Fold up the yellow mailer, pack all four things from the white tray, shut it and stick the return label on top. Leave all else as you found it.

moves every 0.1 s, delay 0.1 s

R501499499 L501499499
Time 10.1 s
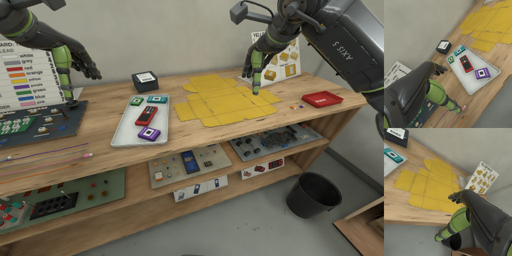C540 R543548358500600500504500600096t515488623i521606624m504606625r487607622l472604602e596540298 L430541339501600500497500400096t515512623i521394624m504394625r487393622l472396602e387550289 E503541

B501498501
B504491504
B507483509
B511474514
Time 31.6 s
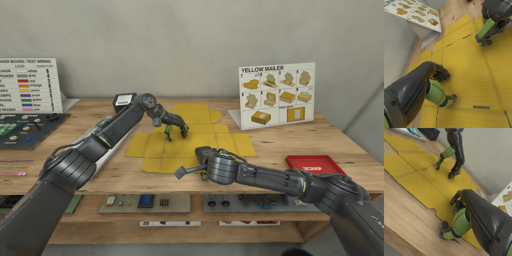C538 R507621339497598518480482596031t516515607i516578608m506544574r490540566l479539560e589591297 L481617378500600500408500461051t515486624i521419625m504420625r488419622l473417609e423580307 E500539

hold
R501501501 Lt500501500
hold
Lt500502500
R501500502
R501500504499501501500
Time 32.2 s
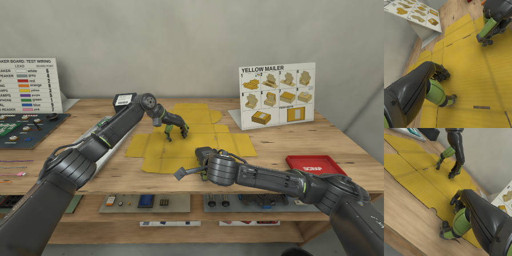C538 R507621338497598518480482596030t516516607i516578608m506544574r490540566l479539560e589592297 L481617378500600500408500461051t515486624i521419625m504420625r488419622l473417609e423580306 E500539

R501498505 Li500493500
R500494505t499502499
R500489505
R500485505
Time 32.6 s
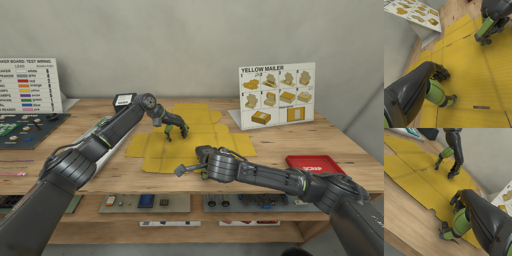C538 R507619339496599517481483597032t516514608i516578608m506544574r490540566l479539560e589591297 L481617378500600500408500460052t515486624i521419625m504420625r488419622l473417609e423580307 E500539

R500484506 L499515498t500502500
R500485506 Lm500496502
R500486507t500499500 Li500494501
R500485509
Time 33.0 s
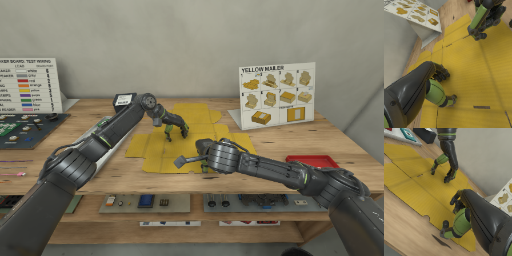C538 R507613341496598517482482597029t516517606i516578608m506544574r490540566l479539560e588588299 L481617378500600500408500461052t515487624i521419625m504420625r488419622l473417609e423580306 E500539

R500489504
R500497491 Li500495500
R500509483
R501525486e505511492
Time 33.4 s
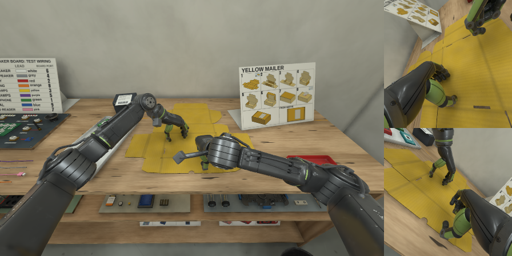C538 R507610340496598517481482597030t516516607i516578608m506544574r490540566l479539560e588586300 L481617378500600500408500461053t515488624i521419625m504420625r488419622l473417609e423580306 E500539

R501531493 Lt500500501
R500523499
R500512501
R500504501 Lt500499500m500495502
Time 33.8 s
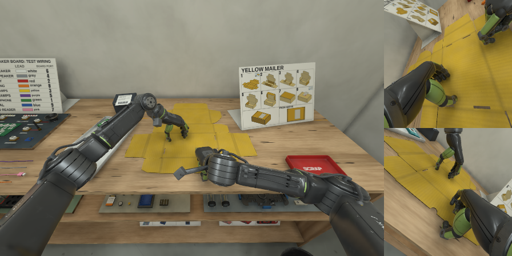C538 R507620337496598517481482597030t516516607i516578608m506544574r490540566l479539560e589591297 L481617378500600500408500461053t515488625i521419625m504420625r488419622l473417609e423580306 E500539

R500501501 Li500496501
hold
hold
hold
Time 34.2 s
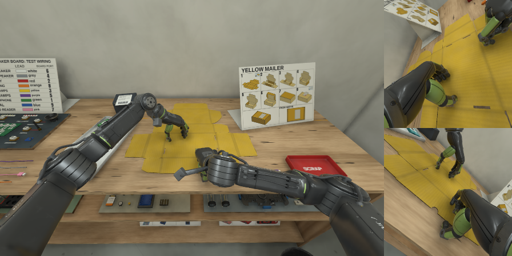C538 R507621337496598517481482597030t516516607i516578608m506544574r490540566l479539560e589592297 L481617378500600500408500461053t515487625i521419626m504420625r488419622l473417609e423580306 E500539

R500499503 L499515498
R500499504 Li500497500
R500500504
R500500504
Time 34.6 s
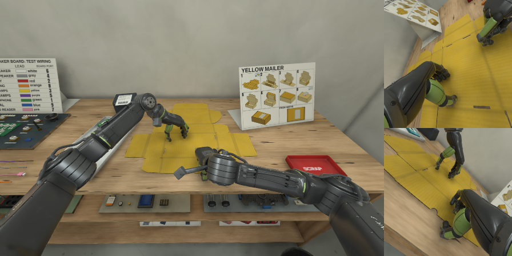C538 R507621338496598517481482597030t516516607i516578608m506544574r490540566l479539560e589592297 L481617378500600500408500461053t515487625i521419626m504420625r488419622l473417609e423580306 E500539

R501500504 Lt499499499
R501500504 Lt499498499
R500500501t500501500 Li500498500m501495501
R500500500 Lt501500500
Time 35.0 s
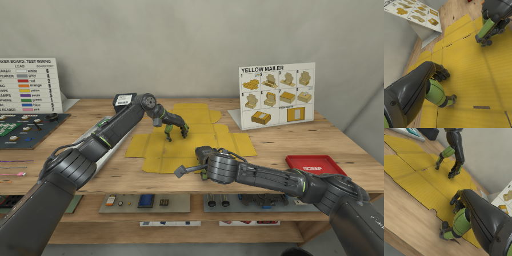C538 R507621339496598517481482597031t516515607i516578608m506544574r490540566l479539560e589592297 L481617378500600500408500460051t514486624i521419625m504420625r488419622l473417609e423580307 E500539

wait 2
Rt500501499 Lm500494502
Lt501501501
R501500500 Lt501502501
R501499497t500501499 Li500499501
R501498495
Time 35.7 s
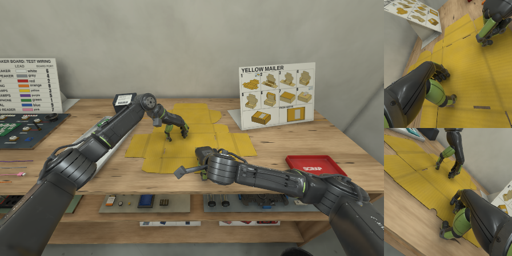C538 R507621338496598517481482597030t516516607i516578608m506544574r490540566l479539560e589592296 L481617378500600500408500460051t515486624i521419625m504420625r488419622l473417609e423580306 E500539

hold
R500500499t500499500 Lm500493502
R500500500 Lt501502500
hold
Lt501503500
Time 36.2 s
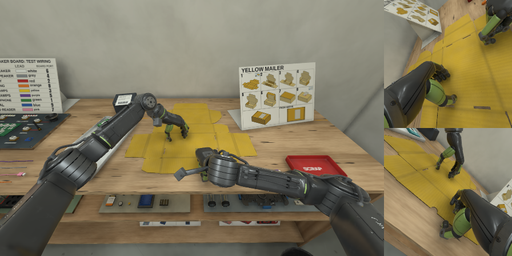C538 R507620337496598517481482597030t516516607i516578608m506544574r490540566l479539560e589592296 L481617378500600500408500460051t515486624i521419626m504420625r488419622l473417609e423580306 E500539

R500501500
R500503500
R500504500
R500503501 Lm500492501
R500500501
hold
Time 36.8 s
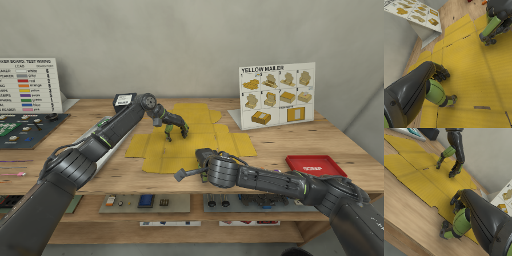C538 R507621337496598517481482597029t516517607i516578608m506544574r490540566l479539560e589592296 L481617378500600500408500460053t515487624i521419626m504419625r488419622l473417609e423580306 E500539

Rt500499500 Li500499500
Lm500495501
hold
hold
Lm500496502
hold
Lt501501500
Lm500496502
Lm500497502
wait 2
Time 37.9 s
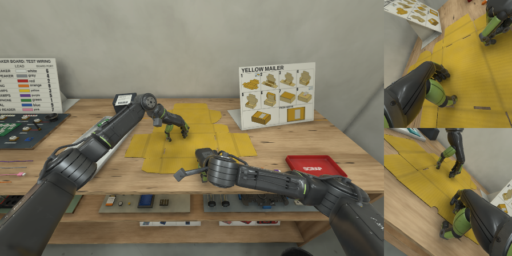C538 R507621337496598517481482597030t516516607i516578608m506544574r490540566l479539560e589592296 L481617378500600500408500461053t515488624i521420625m504419625r488419622l473417609e423580306 E500539

R501499502 Lt501500501
R501499503 Lm499497502
R500500504 Lt501499500
R499500505 Li500499501
R500499504
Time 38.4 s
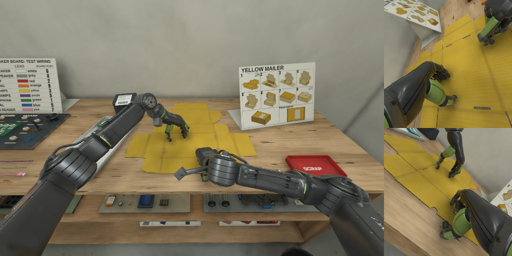C538 R507621338496598517481482597030t516516607i516578608m506544574r490540566l479539560e589592296 L481617378500600500408500461053t515488625i521420625m504419625r488419622l473417609e423580306 E500539

R500499504 Lt500499500m500498502
R500500504
R500500500t500501500 Li500498500
hold
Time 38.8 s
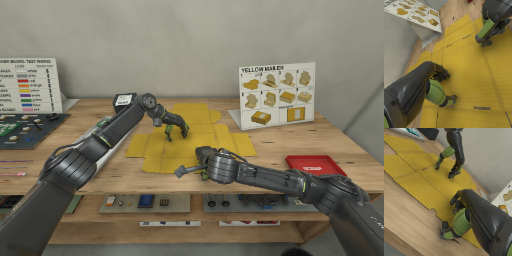C538 R507621339496598517481483597031t516515607i516578608m506544574r490540566l479539560e589592297 L481617378500600500408500461052t515487624i521420626m504419626r488419622l473417609e423580306 E500539

Lt500499500
R500500501 Lm500498501
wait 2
R500500504 Li501498500
R500499506t499501499 Lt499499500m500499501
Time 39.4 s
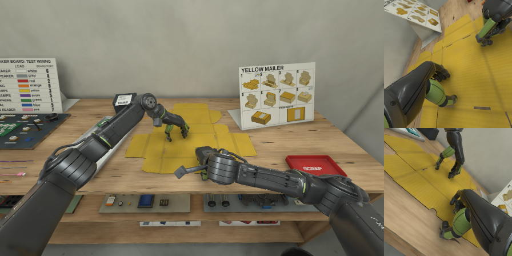C538 R507621339496598517481482597031t516515607i516578608m506544574r490540566l479539560e589592297 L481617378500600500408500461053t515487624i521420625m504419625r488419622l473417609e423580306 E500539

R500495505
R500491505
R500487506 Li501498501m500500502
R500484507t499504498
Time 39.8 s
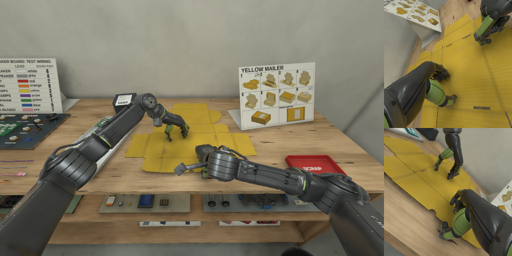C538 R507618340496598517481483597032t516514608i516578608m506544574r490540566l479539560e588591298 L481617378500600500408500460053t515487624i521420625m504418625r488419622l473417609e423580307 E500539

R500483509t499504498
R500484508
R499486508t500499500 Lm501500501
R499488507
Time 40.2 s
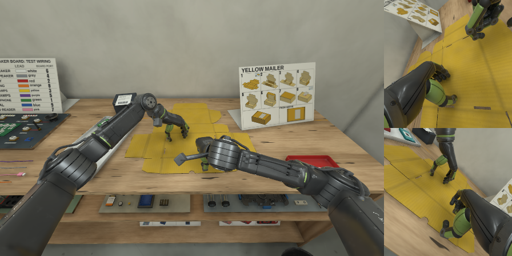C538 R507611343496598517481482597028t516518606i516578608m506544574r490540566l479539560e587587300 L481617378500600500408500460052t515487624i521420626m504419626r488419622l473417609e423580306 E500539

R500494495 Li501497500
R500503483
R500519484e504508494 Lm500501501
R500530491t500499500
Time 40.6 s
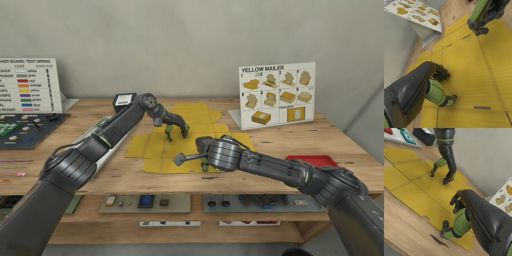C538 R507611339496598517481482597029t516517607i516578608m506544574r490540566l479539560e587588299 L481617378500600500408500460052t516487624i521420625m504419625r488419622l473417609e423580306 E500539

R500525497
R499515500
R499507501 Lt498499499
R500502501500499499500 Li500497500
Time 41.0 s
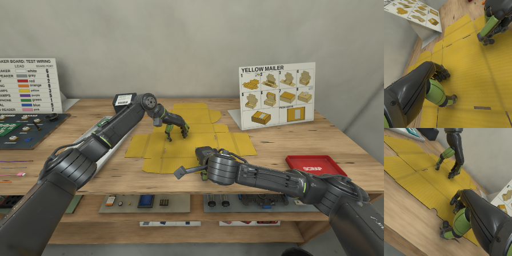C538 R507621338496598517481482597030t516516607i516578608m506544574r490540566l479539560e589592296 L481617378500600500408500460052t515487624i521420625m504419625r488419622l473417609e423580306 E500539

hold
R500499500500500500500
R500500500 Lt500500501m500501501
R500500502
R500500503 Lt501501501
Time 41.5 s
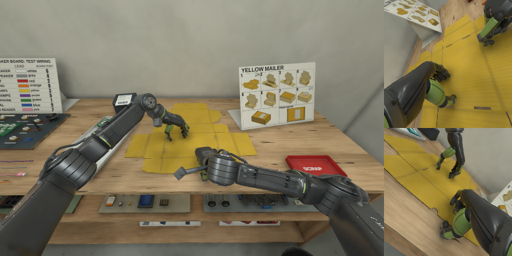C538 R507621338496598517481482597030t516516607i516578608m506544574r490540566l479539560e589592296 L481617378500600500408500460051t514486624i521420625m504419625r488419622l473417609e423580306 E500539

R499499504
R499499504 Lm500502502
R500500500 Lm500502501
Lt502502500i501496501
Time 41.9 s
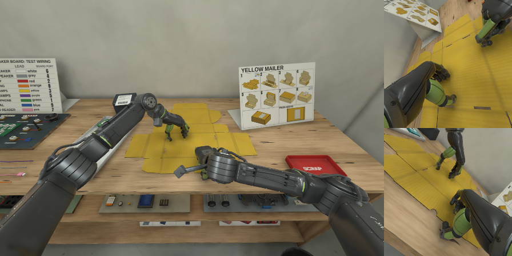C538 R507621339496598517481483597031t516515607i516578608m506544574r490540566l479539560e588592297 L481617378500600500408500460051t514486624i521420625m504419625r488419622l473417609e423580306 E500539

hold
hold
hold
Rt501500500 Lm500502501
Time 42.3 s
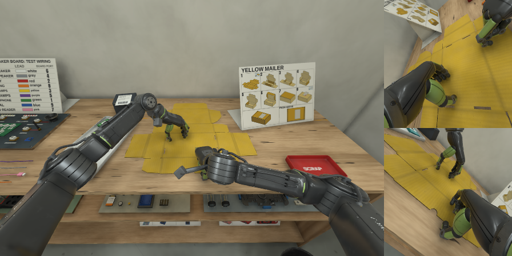C538 R507621339496598517481482597030t516516607i516578608m506544574r490540566l479539560e589592296 L481617378500600500408500461052t515486624i521420625m504419625r488419622l473417609e423580306 E500539

hold
R499499498
R499498494 Lt502502500
R500498494
R500499498
Rt499500500 Lt501501501
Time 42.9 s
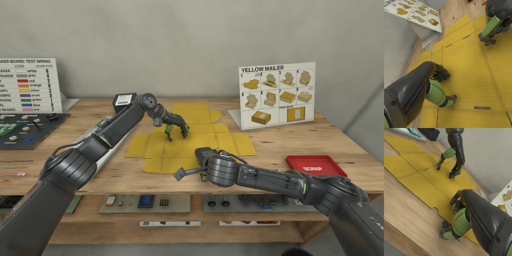C538 R507620337496598517481482597030t517516607i516578608m506544574r490540566l479539560e589592296 L481617378500600500408500461052t515487624i521420625m504419625r488419622l473417609e423580306 E500539

hold
hold
hold
hold
R499499500 Lt500501500
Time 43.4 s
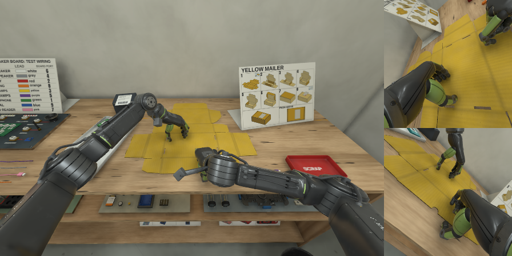C538 R507620337496598517481482597030t516516607i516578608m506544574r490540566l479539560e588592296 L481617378500600500408500461052t516487625i521420626m504419625r488419622l473417609e423580306 E500539

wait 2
Lt500500499i500495500
R500501500
R500502499 Lm501503500
R500503499 Lm501503501
R501504500
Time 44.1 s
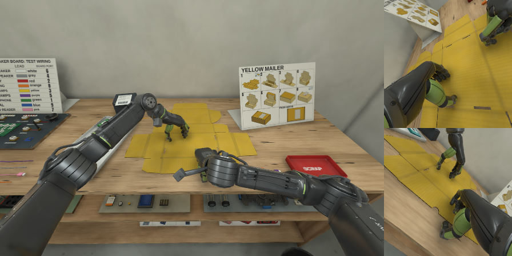C538 R507621337496598517481482597030t516516607i516578608m506544574r490540566l479539560e588593296 L481617378500600500408500461053t516487624i521420625m504419625r488419622l473417609e423580306 E500539

R501504500 Lt499500500
R500500500
hold
Lt499499501
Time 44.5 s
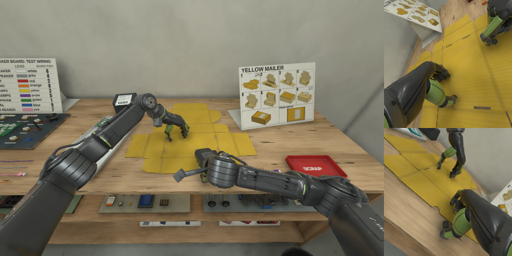C538 R507621336496598517481482597030t516516607i516578608m506544574r490540566l479539560e588593296 L481617378500600500408500460053t515487624i521420625m504419625r488419622l473417609e423580306 E500539

hold
hold
hold
R501499501 Lm501504501
Rt501500500
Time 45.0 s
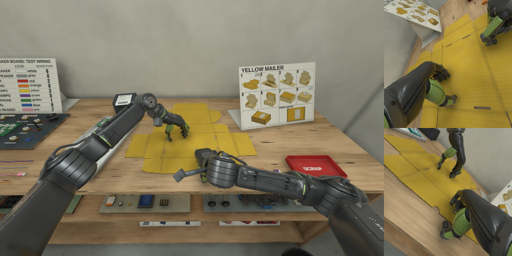C538 R507621336496598517481482597030t516516607i516578608m506544574r490540566l479539560e588593296 L481617378500600500408500460053t515487625i521419625m504419625r488419622l473417609e423580306 E500539

R500499500 Li500496501
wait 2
Rt499500500 Lt498499499
hold
R500500502
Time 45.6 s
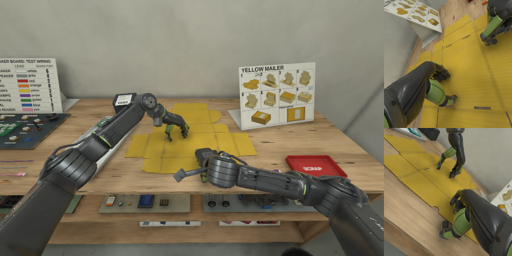C538 R507621336496598517481482597030t516516607i516578608m506544574r490540566l479539560e589593296 L481617378500600500408500460052t515487624i521420626m504419626r488419622l473417609e423580306 E500539

R500500504 Lt501500500i500496500
R500500504 Lm500504500
R500500504
R500500504 Li500496500
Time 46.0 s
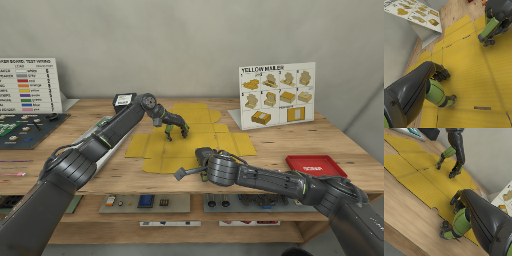C538 R507621338496598517481482597030t516516607i516578608m506544574r490540566l479539560e589593296 L481617378501600500408501461051t514486624i521420626m504420625r488419622l473417609e423580306 E500539

R499499503
R499499503 Lt502501501
R500499504 Lm501503500
R500500500
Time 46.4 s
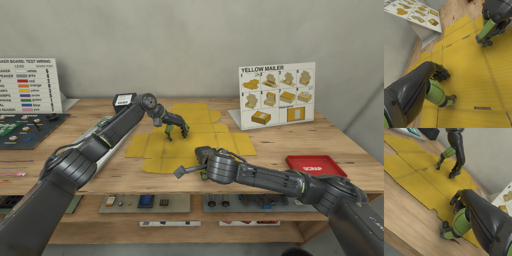C538 R507621339496598517481483597031t516515607i516578608m506544574r490540566l479539560e588592296 L481617378500600500408500461051t514486624i521420625m504420625r488419622l473417609e423580306 E500539

hold
Lt503502500
hold
Lm500502500
Lt503502500
hold
R500499502t500501500
R500499505 Lt503502500
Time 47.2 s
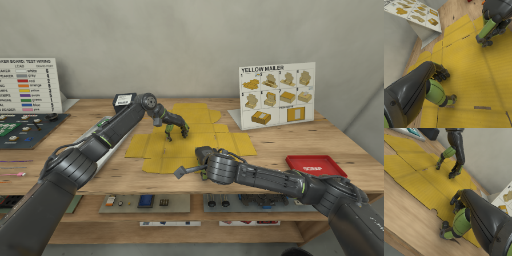C538 R507621339496598517481482597030t516516607i516578608m506544574r490540566l479539560e588593296 L481617378500600500408500461051t515486624i521419625m504420625r488419622l473417609e423580306 E500539

R500496506
R500492506t500502499
R499487506 Lm499501500
R499485507t499504498 L497515497i501498501m499501501
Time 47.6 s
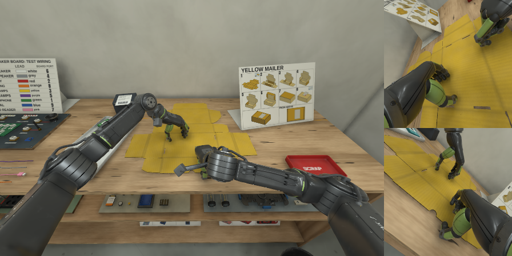C538 R507619340497599517481483597033t517513608i516578608m506544574r490540566l479539560e588591297 L481617378500600500408500461052t516487624i521419625m504420625r488419622l473417609e423580307 E500539

R499484508t499505497
R499484510
R499486509t500501499 Lm500500501
R500486509t500498501 Lt500501500i502498500
